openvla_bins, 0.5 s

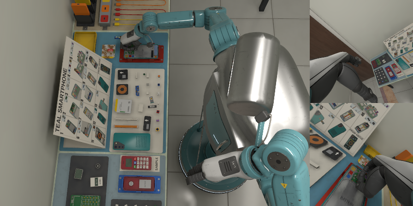R -121 -258 1618, 2 43 90, -100 -2 4, 0, tips 18 40 105, 20 50 106, 7 44 65. L 142 162 798, 4 31 95, 97 -24 4, 96, tips 15 12 123, 21 -106 124, 4 -106 125. Base. Camera 2296, -4 -32 -95

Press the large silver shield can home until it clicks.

128 122 115 128 128 128 0 128 129 128 128 128 128 128 128 127 128 128 128 128 128 128 255 128 128 128 128 128 128 128 128 128 128 128 128
